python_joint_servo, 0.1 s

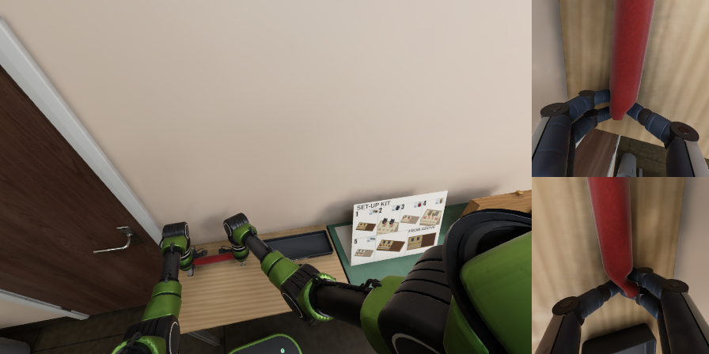R joints -23 18 60 13 -100 30, 504 -30 874, 24 -3 -97, 97 -11 24, 0, tips 0 -4 140, 12 10 145, -12 6 143. L joints -5 15 64 0 -106 -1, 527 182 880, 22 -2 -97, -97 10 -22, 13, tips 0 13 140, 12 -19 145, -12 -14 143. Torso joints 824. Base. Camera 110 -21 1828, 63 -19 -75, -29 -96 0
right.servo_j([-0.409, 0.309, 1.042, 0.223, -1.749, 0.518])
right.gripper.move(0.000)
right.move_thumb(0.000, -0.004, 0.140)
right.move_index(0.012, 0.010, 0.145)
right.move_middle(-0.012, 0.006, 0.143)
left.servo_j([-0.089, 0.268, 1.116, -0.005, -1.856, -0.009])
left.gripper.move(0.013)
left.move_thumb(0.000, 0.013, 0.140)
left.move_index(0.012, -0.019, 0.145)
left.move_middle(-0.012, -0.014, 0.143)
torso.move(0.824)
base.move(0.000, 0.000, 0.000)

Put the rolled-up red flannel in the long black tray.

right.servo_j([-0.409, 0.310, 1.038, 0.222, -1.747, 0.517])
right.move_thumb(0.000, 0.010, 0.133)
right.move_index(0.012, -0.007, 0.137)
right.move_middle(-0.012, -0.006, 0.137)
left.servo_j([-0.089, 0.266, 1.120, -0.005, -1.855, -0.009])
left.gripper.move(0.040)
left.move_thumb(0.000, 0.031, 0.146)
left.move_index(0.012, -0.028, 0.147)
left.move_middle(-0.012, -0.026, 0.147)
